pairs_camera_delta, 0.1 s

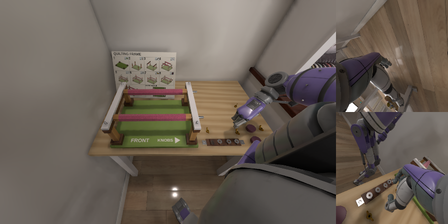R 339 64 535, -5 66 75, -87 34 -36, 22, tips 16 21 106, 17 71 107, 6 44 74, -10 40 66. L -10 885 352, 92 31 25, 33 -94 -4, 96, tips 15 12 123, 21 -106 124, 4 -106 125, -13 -107 122. Base. Head -40 50. Camera 1324, 0 -65 -76

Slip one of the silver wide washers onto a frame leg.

R: position x=+13 y=+44 z=+24 rotation rx=-0.3 ry=-1.5 rz=-1.9 grip=-2 thumb thumb_x=+0 thumb_y=+2 thumb_z=-1 index index_x=+0 index_y=+0 index_z=+0 ring ring_x=+0 ring_y=+0 ring_z=+1 | L: position x=+0 y=+0 z=+0 rotation rx=+0.0 ry=+0.1 rz=+0.1 | base forward=+0 left=+0 turn_left=+0.0
